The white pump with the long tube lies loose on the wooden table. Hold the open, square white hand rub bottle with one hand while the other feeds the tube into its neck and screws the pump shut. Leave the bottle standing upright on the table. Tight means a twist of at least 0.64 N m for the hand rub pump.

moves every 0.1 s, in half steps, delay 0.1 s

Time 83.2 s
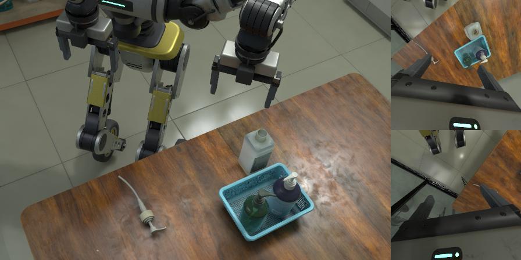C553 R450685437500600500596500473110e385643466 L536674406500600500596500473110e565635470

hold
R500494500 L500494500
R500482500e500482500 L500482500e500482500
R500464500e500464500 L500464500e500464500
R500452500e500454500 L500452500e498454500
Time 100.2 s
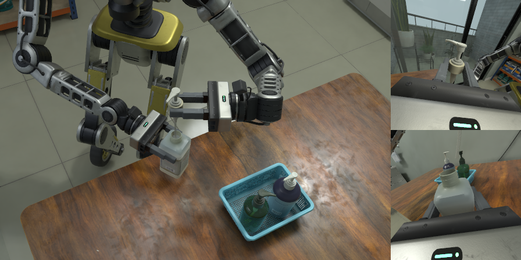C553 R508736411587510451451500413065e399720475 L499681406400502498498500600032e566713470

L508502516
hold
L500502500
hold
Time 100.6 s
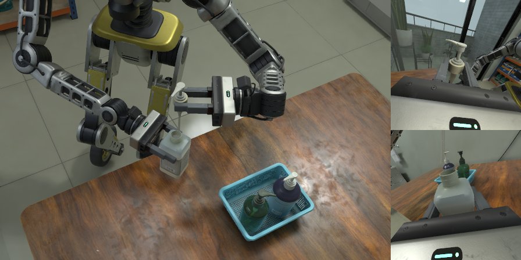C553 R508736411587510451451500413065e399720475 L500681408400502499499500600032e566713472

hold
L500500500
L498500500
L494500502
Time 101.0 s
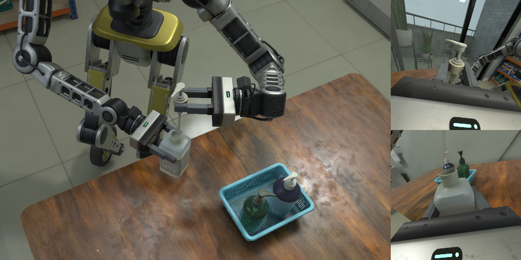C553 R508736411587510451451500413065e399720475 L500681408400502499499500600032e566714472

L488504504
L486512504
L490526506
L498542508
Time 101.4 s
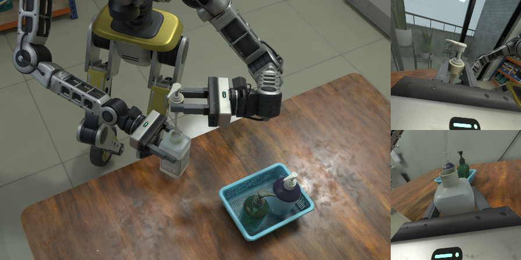C553 R508736411587510451451500413065e399720475 L498684409400502499499500600032e565715473

L504554512
L506560514
L506564516
L506566514
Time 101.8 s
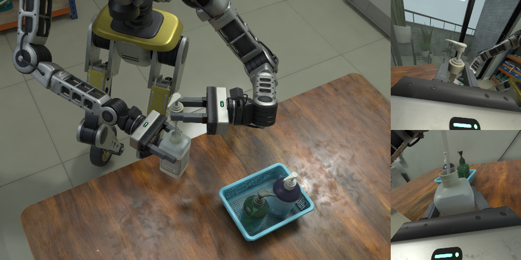C553 R508736411587510451451500413065e399720475 L499697412400502499499500600032e563720480

L506568510
L504568506
L502562504
L500556502
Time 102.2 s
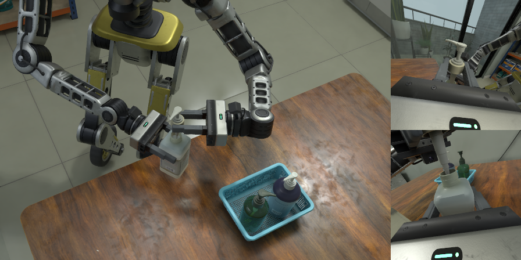C553 R508736411587510451451500413065e399720475 L500711414400502499499500600032e560723485

L500542500
L500526500
L500512500
hold
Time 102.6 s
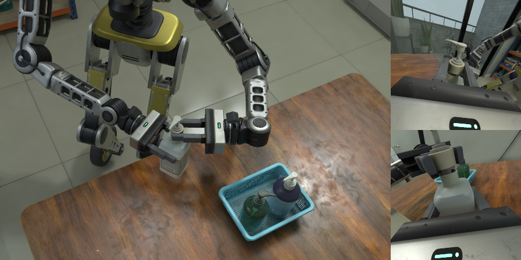C553 R508736411587510451451500413065e399720475 L500717414400502499499500600032e559724486

hold
L500500500
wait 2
L500502498
L500506498
L500510498
L500510500
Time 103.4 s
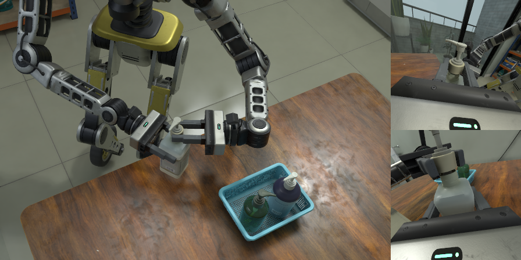C553 R508736411587510451451500413065e399720475 L500718413400502499499500600032e558725486

L500508500
L500508500
hold
hold
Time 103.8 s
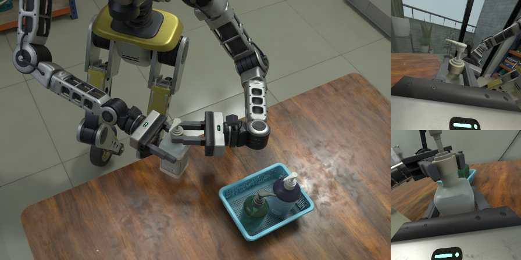C553 R508736411587510451451500413065e399720475 L500719413400501499499500600032e558725486

L500504500
L500500500
L500494500
L500492500
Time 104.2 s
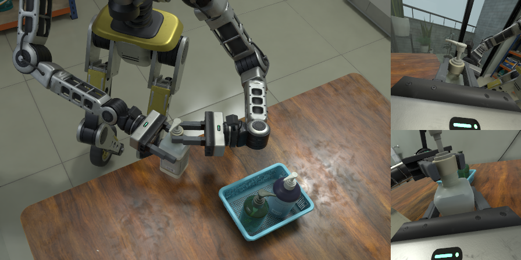C553 R508736411587510451451500413065e399721475 L500719413400502499499500600032e558725486

L500494500
hold
hold
hold
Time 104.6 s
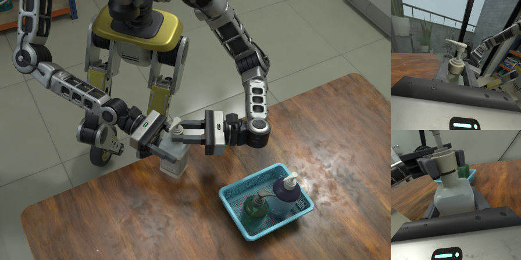C553 R508736411587510451451500413065e399720475 L500718413400502499499500600032e559724486

L500504500
L500508500
L500510500
L500510500
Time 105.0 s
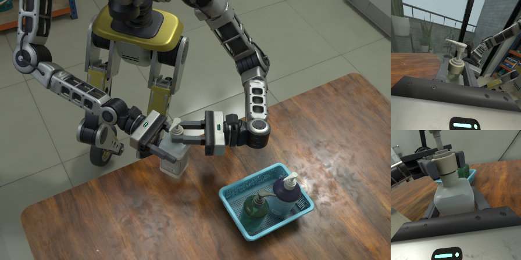C553 R508736411587510451451500413065e399720475 L500719413400502499499500600032e558725486

hold
hold
L500504500
L500498500
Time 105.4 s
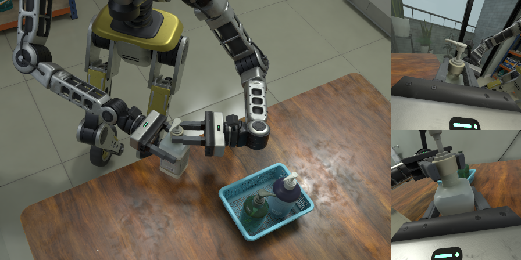C553 R508736411587510451451500413065e399720475 L500719413400501499499500600032e558725486

L500494500
L500492500
L500494500
hold
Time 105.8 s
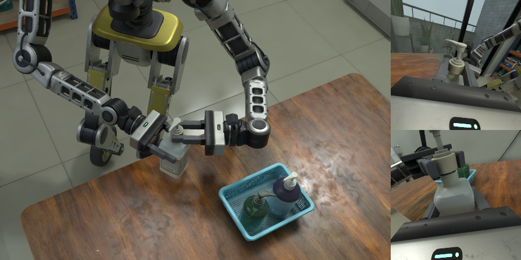C553 R508736411587510451451500413065e399720475 L500718413400502499499500600032e559724486

hold
hold
L500504500
L500508498
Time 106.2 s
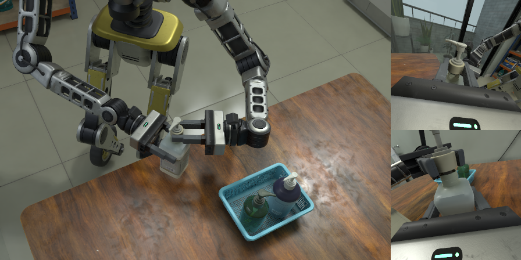C553 R508736411587510451451500413065e399720475 L500718413400502499499500600032e559724486

L500510498
L500510500
L500508500
hold
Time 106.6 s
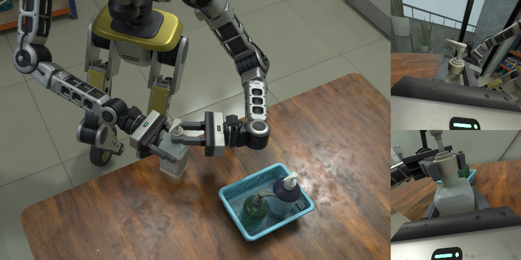C553 R508736411587510451451500413065e399720475 L500719413400501499499500600032e558725486

hold
L500504500
L500500500
L500496500
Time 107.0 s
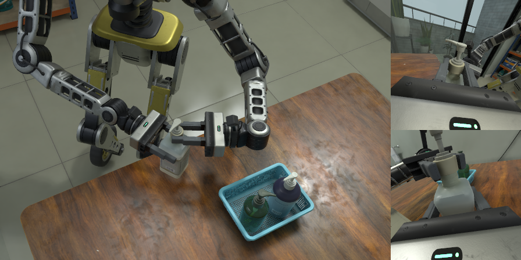C553 R508736411587510451451500413065e399720475 L500719413400502499499500600032e558725486

L500492500
hold
hold
hold
